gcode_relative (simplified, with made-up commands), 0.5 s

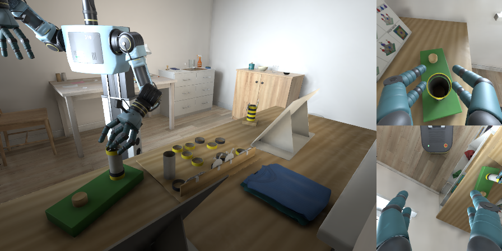R 474 29 425, 0 0 -100, 0 100 0, 112, tips 19 -66 131, 19 66 131, -19 66 131, -19 -66 131. L 495 412 163, 74 -28 -62, -35 -94 -1, 47, tips 19 32 131, 19 -32 131, -19 -32 131, -19 32 131. Base. Camera 959 823 478, -88 -28 -39, -32 95 3

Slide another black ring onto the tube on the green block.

T2 G91 G1 X-0.2 Y0.0 Z-62.0 A0.0 B0.0 C0.0 S52.9
T2 M100 (thumb) 0.0 3.8 -0.1
T2 M100 (index) 0.0 -3.6 -0.2
T2 M100 (middle) 0.0 -3.8 0.0
T2 M100 (ring) 0.0 3.7 0.0
